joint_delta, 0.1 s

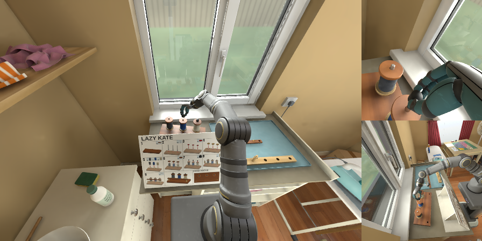R joints 9 44 12 66 31 48 -40, 629 98 181, -15 28 -95, 89 46 0, 13, tips 14 27 105, 18 53 105, 4 51 105. Torso joints 588. Base. Camera 22 154 717, 72 -5 -69, -6 -100 0

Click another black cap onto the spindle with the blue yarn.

R491496494515489478496487t501516495i500491497m501492496 B500500500
